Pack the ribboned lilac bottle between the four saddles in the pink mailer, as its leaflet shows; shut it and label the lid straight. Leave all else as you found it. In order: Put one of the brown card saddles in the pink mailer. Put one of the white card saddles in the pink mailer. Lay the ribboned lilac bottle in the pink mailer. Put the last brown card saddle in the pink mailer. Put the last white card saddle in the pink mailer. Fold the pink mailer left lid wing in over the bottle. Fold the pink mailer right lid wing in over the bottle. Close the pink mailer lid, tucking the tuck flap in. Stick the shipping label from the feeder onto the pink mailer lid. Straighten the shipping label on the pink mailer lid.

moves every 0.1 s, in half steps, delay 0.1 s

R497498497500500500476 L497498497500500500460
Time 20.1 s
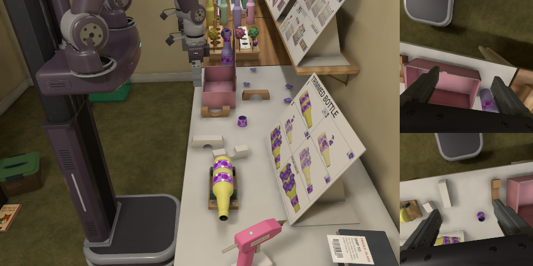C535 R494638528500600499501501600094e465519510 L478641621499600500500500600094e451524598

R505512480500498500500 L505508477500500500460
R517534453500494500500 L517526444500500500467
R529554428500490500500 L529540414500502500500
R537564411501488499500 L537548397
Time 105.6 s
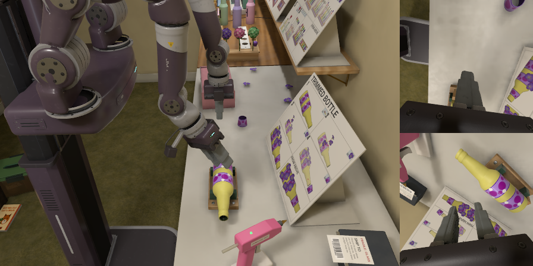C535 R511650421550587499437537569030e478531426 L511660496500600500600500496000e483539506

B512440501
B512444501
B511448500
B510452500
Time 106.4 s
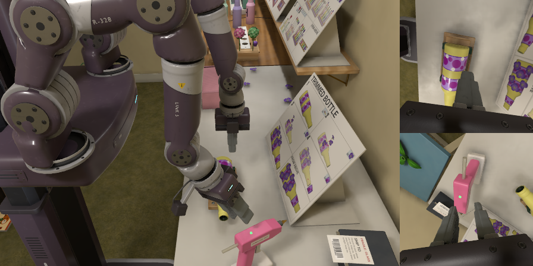C535 R518650378550587499437537569030e485531381 L518660452500600500600500496000e490539461

B505478500
B504484500
B502490500
hold
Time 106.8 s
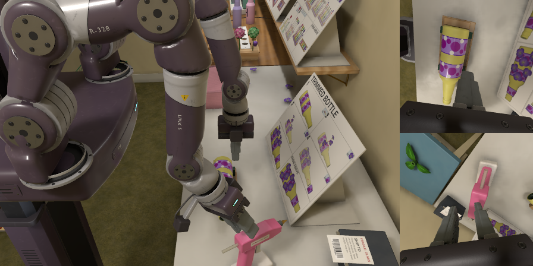C535 R520650369550587499437537569030e486531371 L519660444500600500600500496000e492539451

hold
hold
hold
hold
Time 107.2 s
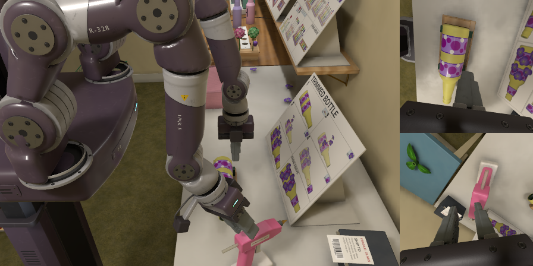C535 R520650369550587499437537568030e487531370 L519660444500600499600500496000e492539450

hold
hold
hold
R521498492494494489500
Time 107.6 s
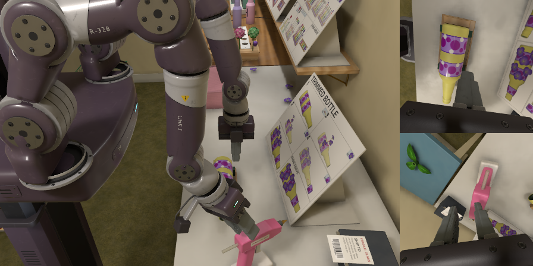C535 R520650369550587499437537569030e487531370 L519660444500600499600500496000e492539450

R549496483489488476500
R574496474490478463500
R590498469493468455500
R593512469489462451500
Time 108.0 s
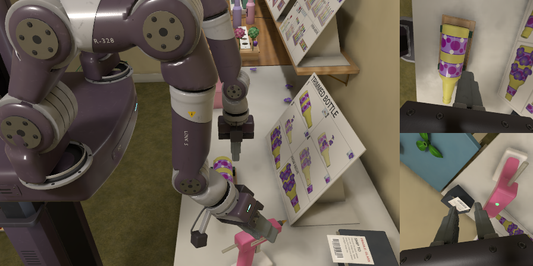C535 R529650366563578500438550560030e489536366 L519660444500600499600500496000e492539450

R587526472484462447500
R579538475480464445500
R569546477476468444500
R556548484474470446500
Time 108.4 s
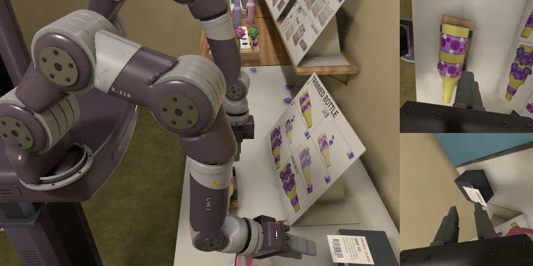C535 R551657359587547515451580534030e494557353 L519660444500600499600500496000e492539450

R544546495473470447500
R523538508475474451500
R503530523479476455500
R495522534483480462500
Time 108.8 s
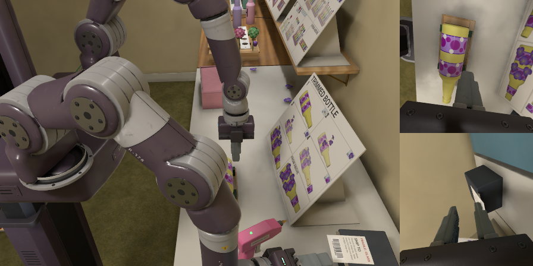C535 R559666358594517528479597509030e494585347 L519660444500600499600500496000e492539450

R497520538488482469500
R510520537492486479500
R518518531497490486500
R513512518
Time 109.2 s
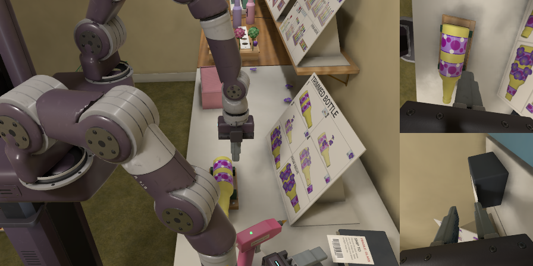C535 R561671366592501539499600500030e491602349 L519660444500600499600500496000e492539450

hold
hold
hold
R520508514
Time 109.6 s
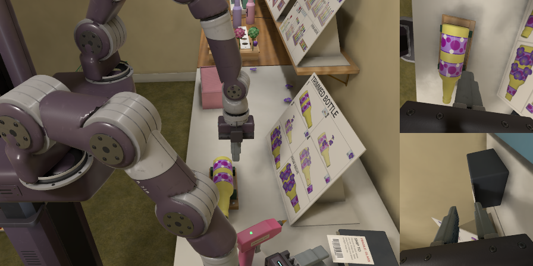C535 R562672367592500540500600500030e490606350 L519660444500600499600500496000e492539450

R542518526
R545520526
R534516519
R519508509
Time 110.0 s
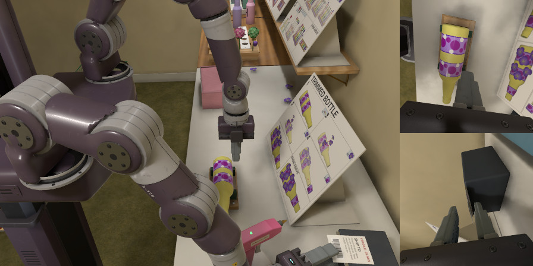C535 R570676371591500540500600500030e491612354 L519660444500600499600500496000e492539450

R504500504
hold
R499498501500500500470
R500498500
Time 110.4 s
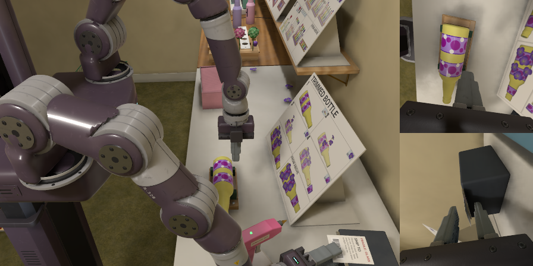C535 R571677372592500540500600500029e491614356 L519660444500600499600500496000e492539450

R500498500
hold
hold
hold
R500476500 L489484500500490500500
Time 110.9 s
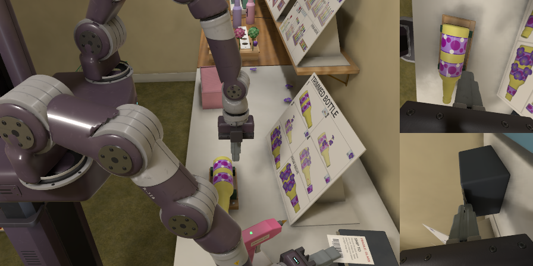C535 R572677372592500540500600500000e491614356 L519660444500600499600500496000e492539450

R500454500 L479464502500476500500
R497444500 L468446502500464500500
R494440500500500500500 L456434503500456500500
R487436496497500506500 L452426504499450501500
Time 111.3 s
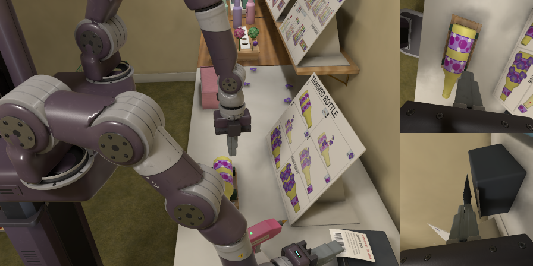C535 R572669372592500540500600500000e494605355 L515653444500600499599500512000e488532451

R473430494495500511500 L453424503500448503500
R445428497494498521500 L458432501500452503500
R417430507494496530500 L462440502500458503500
R400436524497494535500 L468448502499466501500
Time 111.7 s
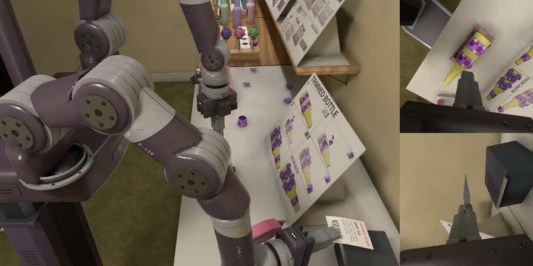C535 R565656371591510539490599497000e496583353 L506638444500600499588500547000e475519453

R395444541502490535500 L472458504500472500500
R394454551505488532500 L479468502501478501500
R394462551506488525500 L484476502500484503500
R404468547508490518500e483444509 L493486502499492501500e490494505
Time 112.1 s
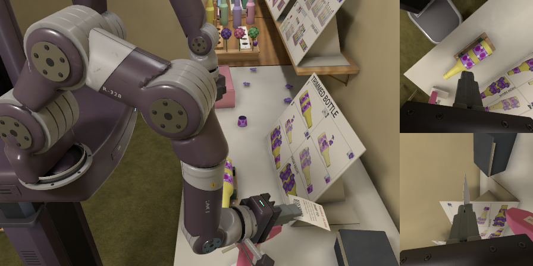C535 R544644378584533544466594496000e491556354 L500629445500600500576500565000e466511455

R415470541509490514500 Le494502503
R432476532507492513500
R450482521506494508500
R471490514
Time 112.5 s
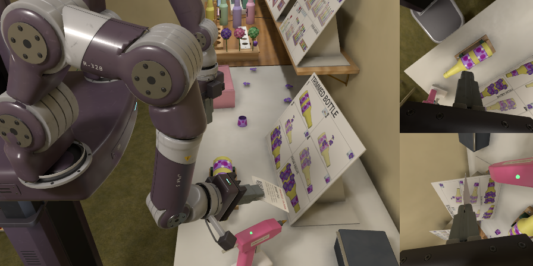C535 R526638386577540550455589498000e487546356 L499627445500600499574501568000e465511455

R489496506501498501500
hold
hold
hold
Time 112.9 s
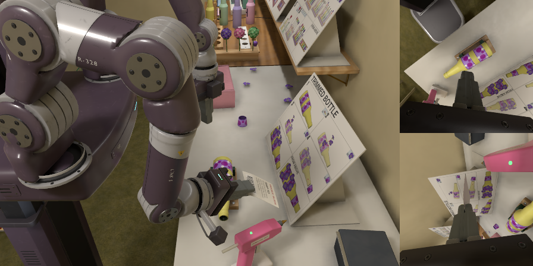C535 R523636388575541552453588499000e486544356 L499627445500600499574501568000e465511455

B499503500
B497509500
B496516500
B494523500
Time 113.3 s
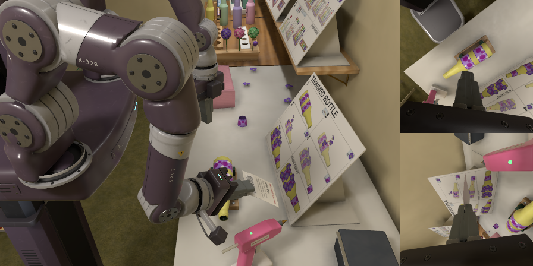C535 R522637389575541552453588499000e485544357 L499627446500600500574501568000e464511457

B492530499
B490536499
B489541499
B487546500
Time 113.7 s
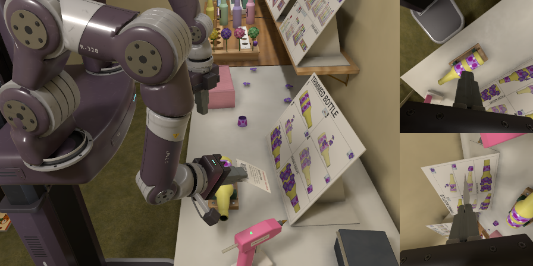C535 R519637401575541552453588499000e482544370 L496627459500600499574501567000e461511469

B485551500
B484556499
B484560499
B483563499
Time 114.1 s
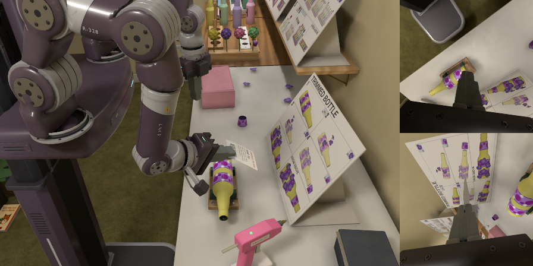C535 R514637423575541552453588499000e477544391 L491627480500600499574501567000e456511491

B482566499
B481568499
B481570499
B480571499
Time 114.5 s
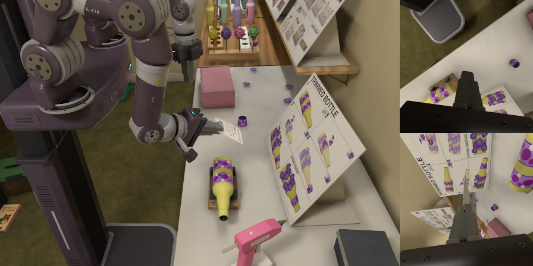C535 R508637451576541551453588499000e471544420 L485627508500600499574501567000e450511519

B480571499
B481570499
B481569499
B481567499
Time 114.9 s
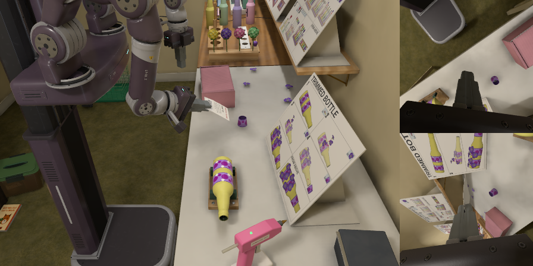C535 R501636478576541551453588499000e464544450 L479627536500600499574501567000e444511550

B482565499
B483562499
B484559499
B485555499
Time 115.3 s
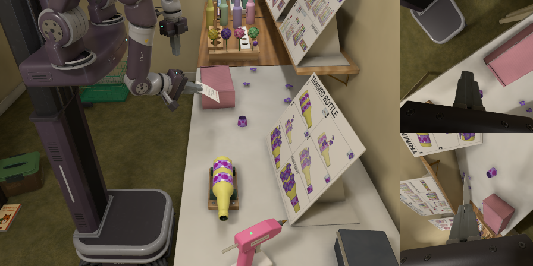C535 R494636510576541551453588499000e457544479 L472627568500600499575501567000e437511578

B486550500
B488544500
B489539499
B491533499
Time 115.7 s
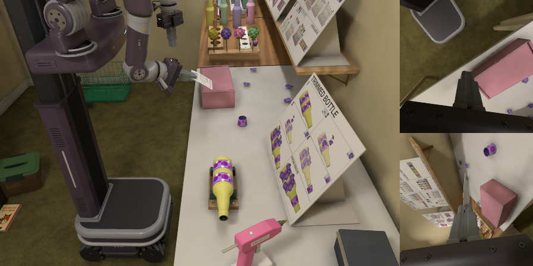C535 R489636533576541551453588499000e452544501 L467627590500600499575501567000e433511600

B493527500
B494520500
B496514500
B498507500
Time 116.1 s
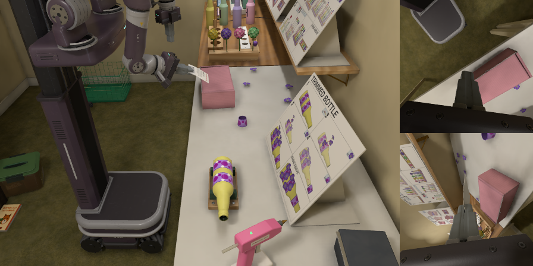C535 R487636544576541550453588499000e450544513 L465627601500600499575501566000e430511613

hold
hold
hold
hold
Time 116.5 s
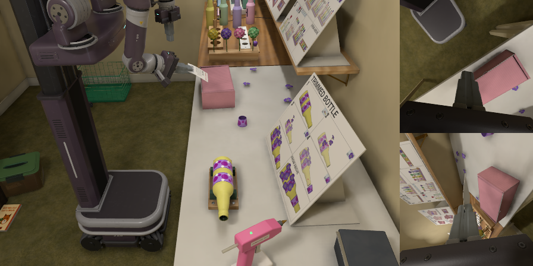C535 R486637546576541551453588500000e449544515 L464627603500600499575501566000e430511615

hold
R508512532500498500500 L522512512500488500540
R520528563 L549524524500472500500
R532542588497498500500 L575538535500460500500
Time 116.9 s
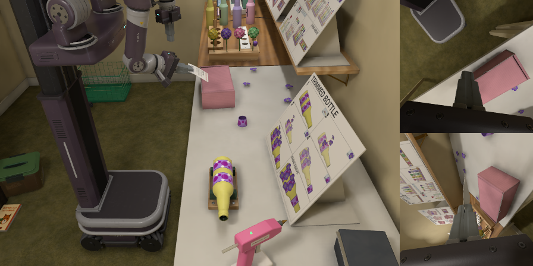C535 R487638548576541551453588499000e450546517 L466628604500600499572501569000e431512614

R535548599496498499500 L589544540500452500500
R535550605493500496500 L595548543500448500500
R530548605494502495500 L596548541501448499500
R527538608 L592546540501450499500
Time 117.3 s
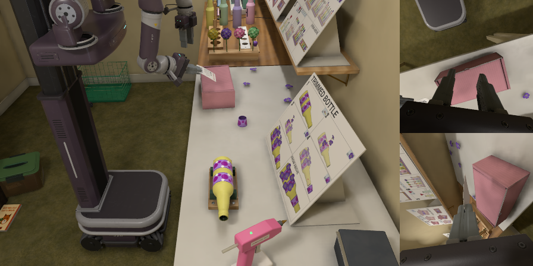C535 R496648568576541551454589496000e455555539 L484637612498600499546502589040e447522617

R528528607500502500500 L586542537500452497500
R528518601503500503500 L575538535500458497500
R525512587504498504500 L562532528501466499500
R517516563504498504500 L549522518503474497500
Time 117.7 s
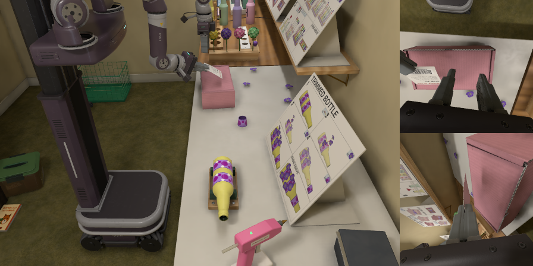C535 R503655591576541550455589497000e452563559 L502647620498600498513502599040e460535622

R510520539 L536514512501480496500
R503514517501500501500 L519508507
R499504504 L504502501
L499498499500500500500
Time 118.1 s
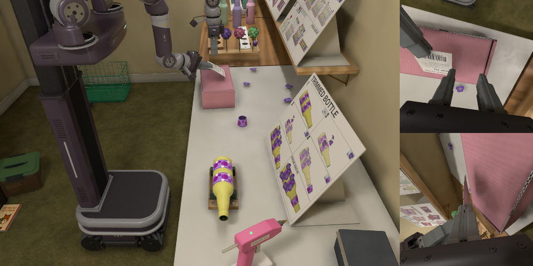C535 R506659601575541552453588498000e451567565 L510651623500600499498501600040e465541623

hold
hold
L499498499
hold
hold
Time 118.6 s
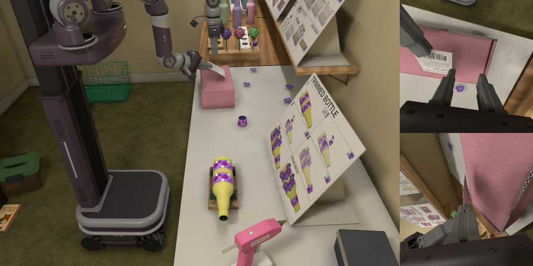C535 R506659601575541552453588498000e451567565 L510651624499600499498501600040e465541623

R498498496
hold
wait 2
R499512501 L511516477500500500460
R499528504 L523536455
